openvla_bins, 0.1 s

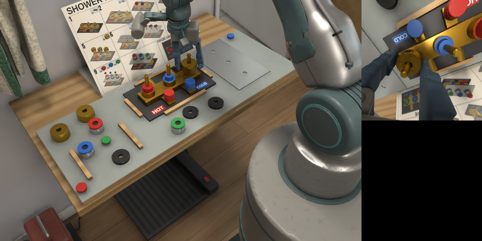R -1 -183 1118, 4 68 74, -100 -3 7, 56. Camera 773, -4 -68 -73

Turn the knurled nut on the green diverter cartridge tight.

129 131 125 126 98 95 157
